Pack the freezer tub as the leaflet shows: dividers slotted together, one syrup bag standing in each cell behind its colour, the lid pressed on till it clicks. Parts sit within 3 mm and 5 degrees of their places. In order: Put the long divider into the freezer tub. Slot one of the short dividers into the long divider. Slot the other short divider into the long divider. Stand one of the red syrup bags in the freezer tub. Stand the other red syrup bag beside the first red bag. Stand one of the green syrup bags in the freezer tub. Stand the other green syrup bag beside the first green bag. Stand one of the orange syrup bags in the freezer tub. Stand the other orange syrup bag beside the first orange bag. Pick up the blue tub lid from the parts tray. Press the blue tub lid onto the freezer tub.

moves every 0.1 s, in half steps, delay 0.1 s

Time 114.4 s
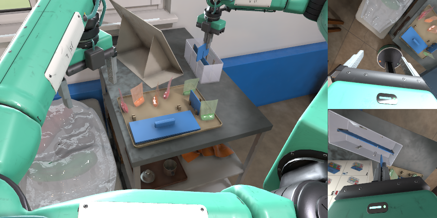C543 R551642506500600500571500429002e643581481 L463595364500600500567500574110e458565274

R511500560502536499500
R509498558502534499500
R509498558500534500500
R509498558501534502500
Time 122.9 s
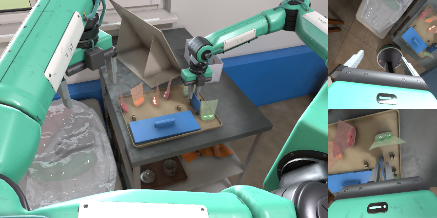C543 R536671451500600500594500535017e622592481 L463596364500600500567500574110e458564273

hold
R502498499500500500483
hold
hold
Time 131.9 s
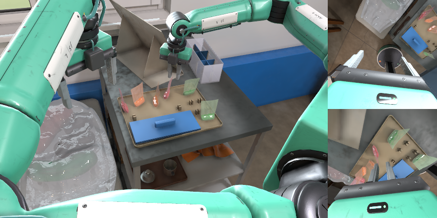C543 R513653458501600500595499468022e605584477 L463596364500600500567500574110e458564273

R496498501
hold
hold
hold
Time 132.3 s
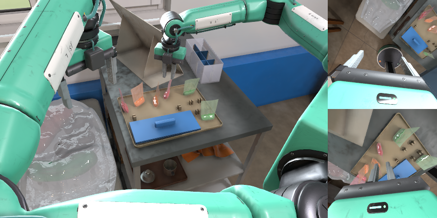C543 R510653459500600500596500472022e602584476 L463596364500600500567500574110e458564273

hold
R504500501
R505500503
hold
hold
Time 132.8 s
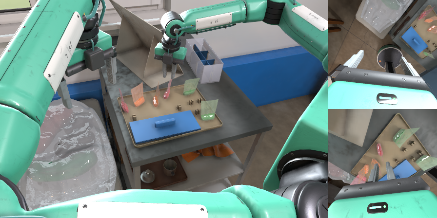C543 R510653459500600500596500472022e603585476 L463596364500600500567500574110e458564273

hold
R504498507
R505500515500498500500
R507510521
R507524523501498502497
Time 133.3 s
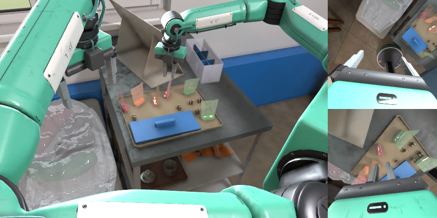C543 R511654461500600500596500472022e604585476 L463596364500600500567500574110e458564273

R506542517501498502496
R504558507
R503562501500500500497
R502556499
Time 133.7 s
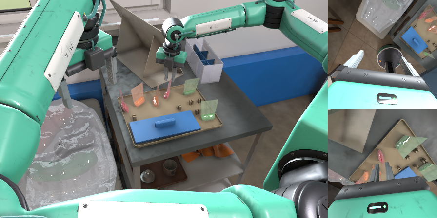C543 R511663465500600500596500473018e604590477 L463596364500600500567500574110e458564273

R501538497500500500497
R504520499
R502506499501500502497
R502500499
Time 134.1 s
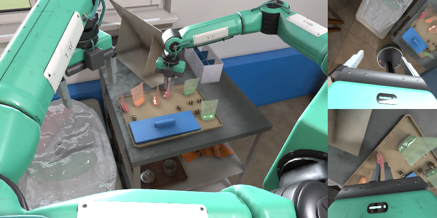C543 R511672464500600500596500473012e603594476 L463596364500600500567500574110e458564273

R502498499500500500497
hold
hold
hold
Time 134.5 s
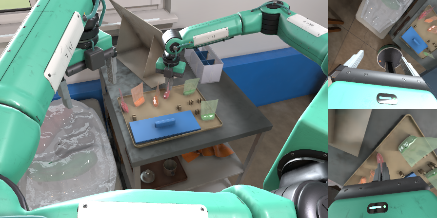C543 R511672464500600500596500473002e603594476 L463596364500600500567500574110e458564273

R502484499
R504466499500500500496e498480501
R508440498500496500500e507466502
R513418496500492500500
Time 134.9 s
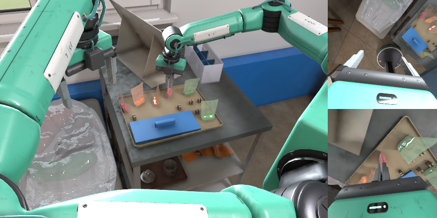C543 R512667464500600500596500474002e603592477 L463596364500600500567500574110e458564273

R528406489500488500509
R545408483500486500500
R562420478498486501500
R578436475498484501500
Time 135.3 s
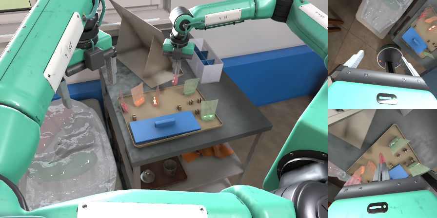C543 R519648462499600500598501483002e610583478 L463596364500600500567500574110e458564273

R591452470499484498500
R597466468499484498500e581482509
R601478480499484498500
R601486499499486498500
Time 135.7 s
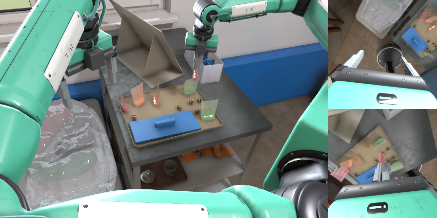C543 R539638456499600500600501495002e628578481 L463596364500600500567500574110e458564273

R585494535499486498500
R565502569499484498500
R538510591499484498500
R516514600500486500500e518508498
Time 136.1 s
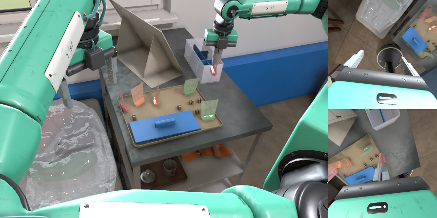C543 R555637466499600500600501507002e647580481 L463595364500600500567500574110e458564273

R500514603500486500500
R492514599502484499500
R487516595502484499500
R486514587503486501500
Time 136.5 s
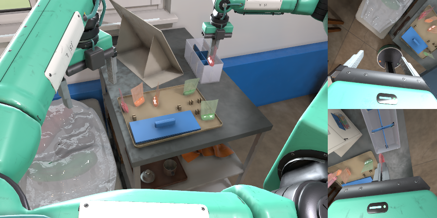C543 R555641489500600499598500518002e650582481 L463596364500600500567500574110e458564273

R487508563503488501500
R491504537503492501500
R496500514
R499498503
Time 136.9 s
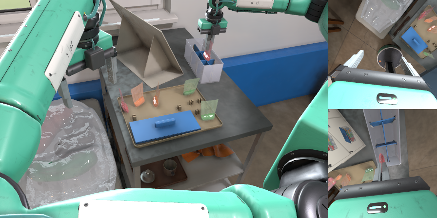C543 R552643501500600499597500525002e645583481 L463596364500600500567500574110e458564273

hold
hold
hold
hold
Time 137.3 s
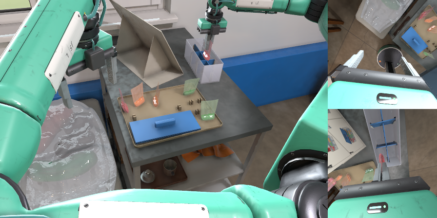C543 R552643501499600500597501525002e645584481 L463596364500600500567500574110e458564273

R501498496
R499498496
hold
hold
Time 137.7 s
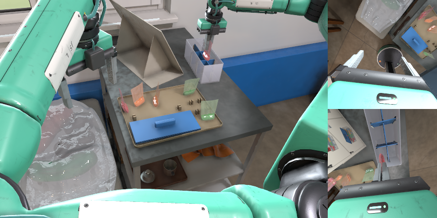C543 R552643501499600500597501525002e645584481 L463596364500600500567500574110e458564273

hold
hold
hold
R501510497501498502500
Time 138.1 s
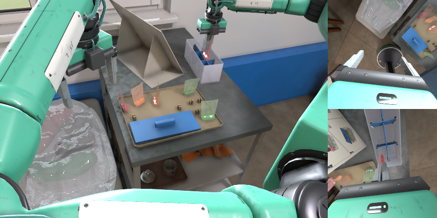C543 R552643501499600500597501525002e645584481 L463596364500600500567500574110e458564273

R499526498499496504500
R499546498497498505500
R499562498498500507500
R502574499500500506500e498522501
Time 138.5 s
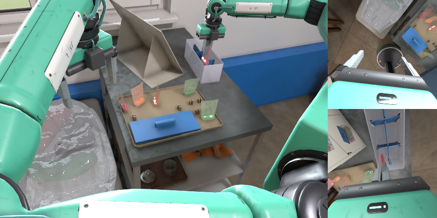C543 R551651501497600498596504527002e645586482 L463596364500600500567500574110e458564273

R501574497500500506500
R499564498498500507500
R499554498498500507500
R501538497
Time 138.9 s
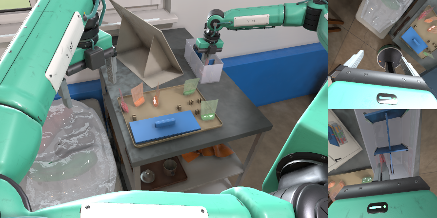C543 R551667501492600497596508527002e646592482 L463595364500600500567500574110e458565274

R501520497501500502510
R501506497500500500507
R501500497500500500500
hold
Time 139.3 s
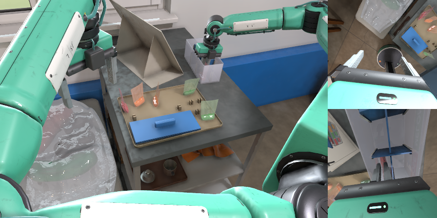C543 R551672501491600497596510527008e646594482 L463596364500600500567500574110e458565274

hold
hold
R502478499
R499454498
R499426496
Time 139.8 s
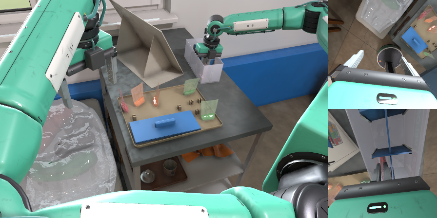C543 R551670501491600497596510527008e646594482 L463596364500600500567500574110e458565274

R494408489
R478416465
R461440437501498497500
R449466420501496497500e450476502
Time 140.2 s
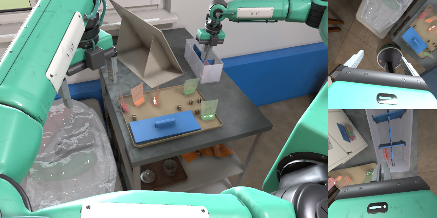C543 R549653498490600497596510527008e647588481 L463595364500600500567500574110e458565274

R443484416499496498514
R440496414499496498500
R437502417501496497500
R432504421501494497500
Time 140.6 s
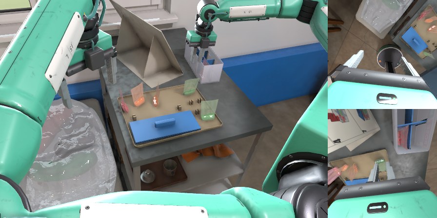C543 R536649480493600498595508530022e635585482 L463596364500600500567500574110e458565274

R426504427501496497500
R422504435501496497500e404498483
R417504439499496498500e400496476
R414504444499496498500e400498470
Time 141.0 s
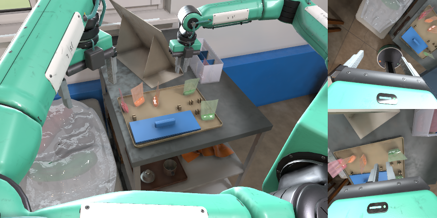C543 R520650464495600499594505533022e615584479 L463596364500600500567500574110e458565274

R411504447501496497500
R409502454502496499500
R410502456502496499500
R407502461502496499500
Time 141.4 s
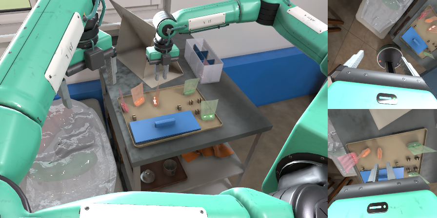C543 R500651452498600499593503536022e593584472 L463596364500600500567500574110e458565274

R406504463502494499500
R403504467
R408502471502496499500
R430502479502496499500
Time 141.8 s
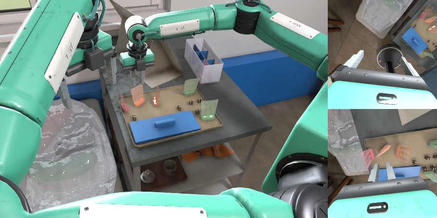C543 R478652444499600499592501539022e571587458 L463596363500600500567500574110e458565274

R454502488
R479498499
R496498501500500500500
hold
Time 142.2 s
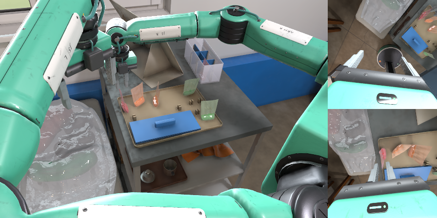C543 R466653440500600500591500541022e560589447 L463596363500600500567500574110e458565274

hold
hold
hold
R505496503
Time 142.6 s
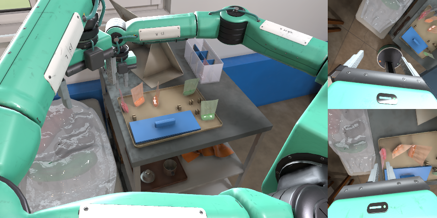C543 R466653440501600500591499541022e560590446 L463596363500600500567500574110e458565274

hold
hold
R504498501
hold
hold
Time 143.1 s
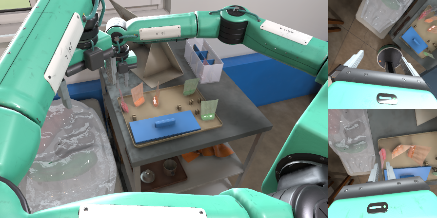C543 R466653441501600500591500541022e560589447 L463596363500600500567500574110e458565274

R502510499501500502500 Le497494503
R502524499501500502497
R504544499
R504562499500500500497
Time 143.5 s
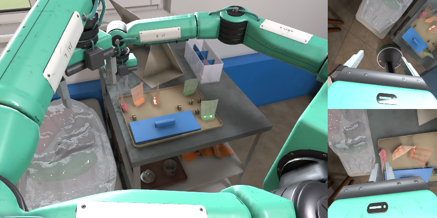C543 R466657441500600500591500541019e560590447 L463596363500600500567500574110e458564273

R503562501
R504554501501500502497
R504538501
R504518501500500500497
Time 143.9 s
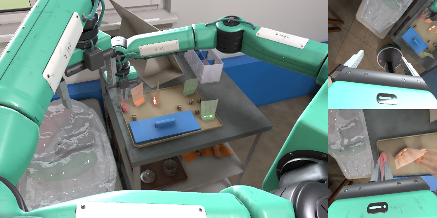C543 R466670441500600500591500541013e559597446 L463596363500600500567500574110e458564273

R504506499
R504500499500500500497
hold
R503498501501500502497
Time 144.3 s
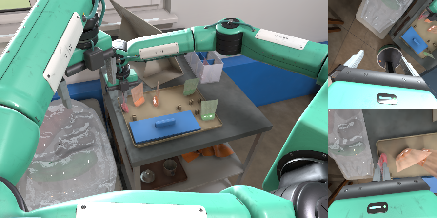C543 R466672440500600500591500541004e559599445 L463596363500600500567500574110e458564273

hold
hold
hold
hold
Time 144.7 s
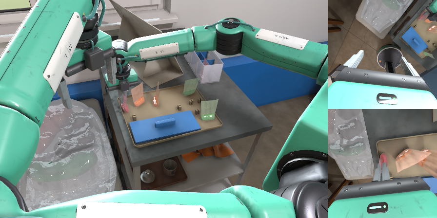C543 R466672441499600501591500541002e559599446 L463596363500600500567500574110e458564273

R504484499500500500509
R504466499
R504438501
R504412501
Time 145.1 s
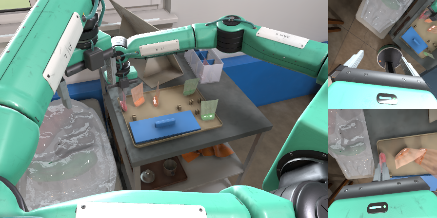C543 R466667441500600501591500541002e559597446 L463596363500600500567500574110e458564273

R504398499
R509394501
R532406513
R559424525498502501500
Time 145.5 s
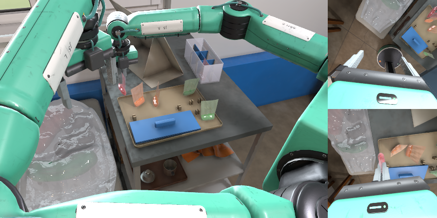C543 R467645441499600501591500541002e561586448 L463596363500600500567500574110e458564273

R583452536498504501500
R597480540
R600498543499504498500
R599504545499504498500
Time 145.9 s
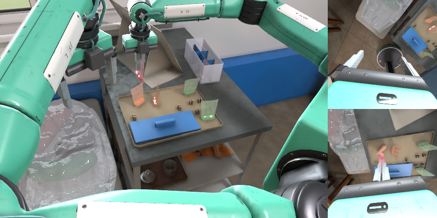C543 R486637449499600501592501539002e577579462 L463596364500600500567500574110e458564273

R598506548499504498500e588498549
R599508552500504500500e590496544
R596508555498504501500
R595506557497504499500
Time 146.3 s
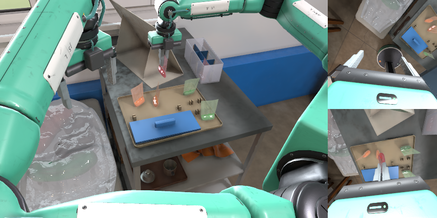C543 R506638460499600501593501536002e598578473 L463596363500600500567500574110e458565273

R593506560499504498500
R591508561501504497500
R589506559500504500500
R588506562500504500500
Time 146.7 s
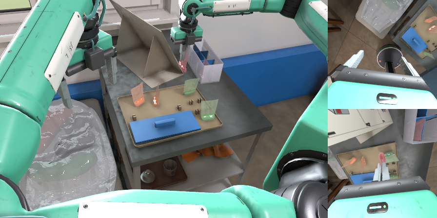C543 R526640474499600500594500533002e619580480 L463596364500600500567500574110e458565273

R586506564500504500500e576502507
R584506565499504498500
R582504566500504500500
R582506566502504499500
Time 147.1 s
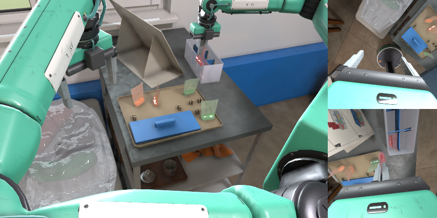C543 R548642490499600500595501530002e643582481 L463596364500600500567500574110e458565273

R578504565502504499500
R570504559499504498500
R550502543
R530500526502502499500
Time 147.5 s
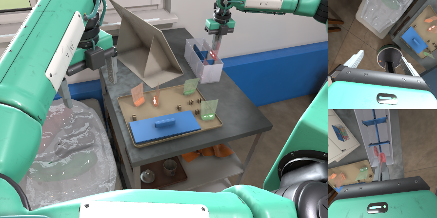C543 R561643502500600500596501528002e653584480 L463595364500600500567500574110e458565273

R514498510
hold
hold
hold
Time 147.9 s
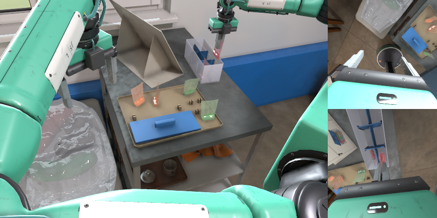C543 R564643505500600501596500527002e656584480 L463596364500600500567500574110e458565273

hold
hold
R499498496
hold
